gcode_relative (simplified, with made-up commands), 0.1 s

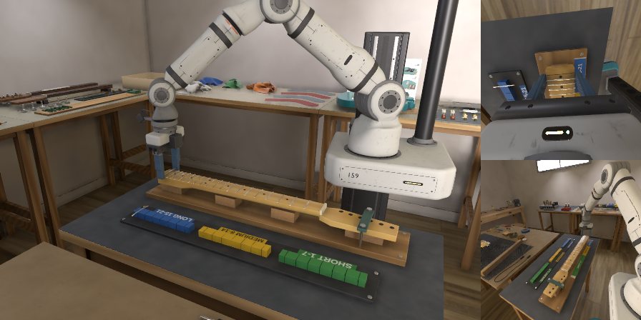R 351 -539 70, -2 0 -100, -99 14 2, 57. Base. Camera 1168 -18 456, -88 -32 -35, -35 94 0

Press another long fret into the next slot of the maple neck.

G91 G1 X0.2 Y0.5 Z-2.2 A-0.1 B-0.4 C0.0 S49.3
